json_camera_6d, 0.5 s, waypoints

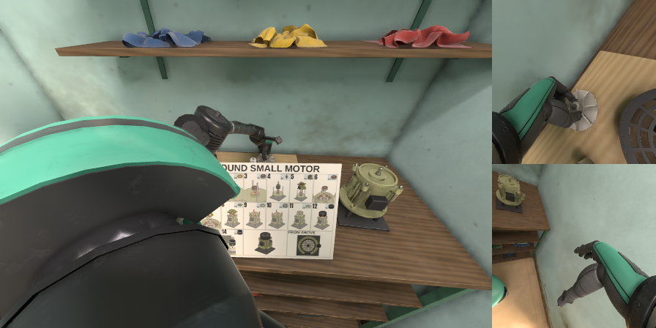R 420 241 -140, 1 77 64, 76 -42 50, 96, tips 15 -12 123, 21 106 124, 4 106 125, -13 107 122, -28 104 102. L 103 -37 920, 1 78 62, -49 55 -68, 7, tips 15 -31 125, 15 -62 125, 6 -44 67, -10 -40 59, -21 -40 54. Base. Head 57 39. Camera 581, -1 -77 -63
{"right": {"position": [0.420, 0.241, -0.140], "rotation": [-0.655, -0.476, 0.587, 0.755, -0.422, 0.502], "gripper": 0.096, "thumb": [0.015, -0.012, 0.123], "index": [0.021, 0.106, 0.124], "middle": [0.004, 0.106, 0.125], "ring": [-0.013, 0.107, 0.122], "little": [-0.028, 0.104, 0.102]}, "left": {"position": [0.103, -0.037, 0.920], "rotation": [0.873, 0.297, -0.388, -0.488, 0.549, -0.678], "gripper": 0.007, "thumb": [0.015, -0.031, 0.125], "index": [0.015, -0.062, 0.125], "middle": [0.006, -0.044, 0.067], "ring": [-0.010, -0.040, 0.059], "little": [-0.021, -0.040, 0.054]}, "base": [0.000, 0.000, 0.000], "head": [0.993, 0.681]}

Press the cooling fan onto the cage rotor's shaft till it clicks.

{"right": {"position": [0.420, 0.240, -0.140], "rotation": [-0.655, -0.476, 0.587, 0.755, -0.421, 0.502], "gripper": 0.096, "thumb": [0.015, -0.012, 0.123], "index": [0.021, 0.106, 0.124], "middle": [0.004, 0.106, 0.125], "ring": [-0.013, 0.107, 0.122], "little": [-0.028, 0.104, 0.102]}, "left": {"position": [0.112, -0.060, 0.889], "rotation": [0.873, 0.297, -0.388, -0.488, 0.548, -0.679], "gripper": 0.000, "thumb": [0.017, -0.055, 0.116], "index": [0.019, -0.041, 0.117], "middle": [0.006, -0.045, 0.063], "ring": [-0.010, -0.041, 0.057], "little": [-0.021, -0.041, 0.051]}, "base": [0.000, 0.000, 0.000], "head": [0.992, 0.681]}
